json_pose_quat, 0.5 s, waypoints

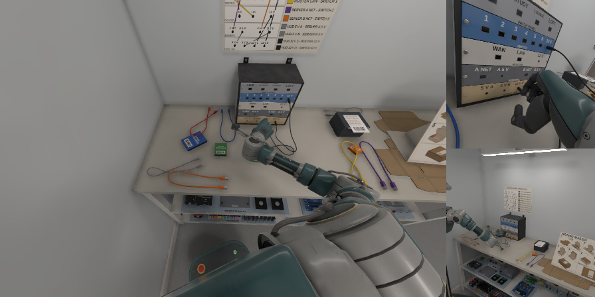R 546 -387 52, 57 -25 -78, 27 -84 46, 11, tips 18 29 106, 18 65 108, 6 44 74, -10 40 66, -21 39 60. Base. Camera 119 -32 632, 53 -21 -82, -37 -93 0
{"arm": {"position": [0.546, -0.387, 0.052], "rotation": [0.192, 0.922, 0.204, 0.267], "gripper": 0.011, "thumb": [0.018, 0.029, 0.106], "index": [0.018, 0.065, 0.108], "middle": [0.006, 0.044, 0.074], "ring": [-0.010, 0.040, 0.066], "little": [-0.021, 0.039, 0.060]}, "base": [0.000, 0.000, 0.000]}

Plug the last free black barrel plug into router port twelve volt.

{"arm": {"position": [0.521, -0.368, 0.058], "rotation": [0.099, 0.889, 0.344, 0.284], "index": [0.018, 0.065, 0.107]}}
